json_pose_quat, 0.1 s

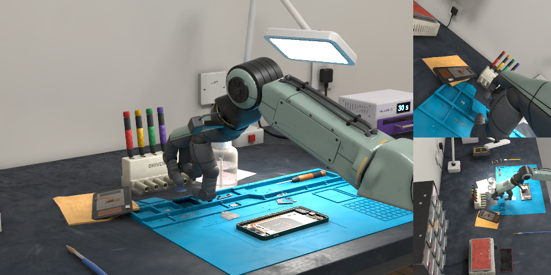R 481 587 28, 10 10 -99, 70 70 14, 21, tips 22 28 129, 23 84 130, 8 52 89, -13 49 80. Camera -647 366 400, 96 16 -23, 17 -99 0
{"arm": {"position": [0.481, 0.587, 0.028], "rotation": [0.030, 0.381, 0.922, 0.064], "gripper": 0.021, "thumb": [0.022, 0.028, 0.129], "index": [0.023, 0.084, 0.130], "middle": [0.008, 0.052, 0.089], "ring": [-0.013, 0.049, 0.080]}}

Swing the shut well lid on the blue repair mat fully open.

{"arm": {"position": [0.484, 0.591, 0.037], "gripper": 0.020, "thumb": [0.023, 0.029, 0.128], "index": [0.022, 0.084, 0.130], "middle": [0.008, 0.053, 0.089]}}
